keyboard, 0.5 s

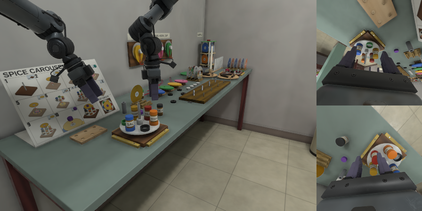R -28 243 785, 1 100 1, 22 0 -98, 44. L -249 211 699, 45 89 4, -8 0 100, 70. Base. Camera 1164, -1 35 94, 100 3 0

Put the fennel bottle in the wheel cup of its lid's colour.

R> a5 f3 w115 q3
